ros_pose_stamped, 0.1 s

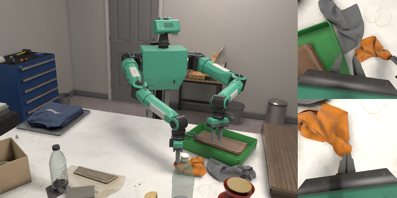R 811 -47 877, 9 0 -100, 96 -27 9, 2. L 756 177 960, 11 -2 -99, 25 -97 5, 30. Base. Camera 2026 -377 1687, -93 13 -35, 13 99 2
right_pose: {position: {x: 0.8110, y: -0.0465, z: 0.8770}, orientation: {x: 0.795, y: 0.605, z: 0.038, w: 0.029}}
right_gripper: {position: 0.0017}
left_pose: {position: {x: 0.7565, y: 0.1767, z: 0.9600}, orientation: {x: 0.990, y: 0.128, z: 0.054, w: 0.019}}
left_gripper: {position: 0.0302}
base: {forward: 0.0000, left: 0.0000, turn_left: 0.000}

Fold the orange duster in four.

right_pose: {position: {x: 0.8118, y: -0.0496, z: 0.8771}, orientation: {x: 0.810, y: 0.585, z: 0.039, w: 0.029}}
right_gripper: {position: 0.0000}
left_pose: {position: {x: 0.7552, y: 0.1683, z: 0.9567}, orientation: {x: 0.990, y: 0.132, z: 0.049, w: 0.015}}
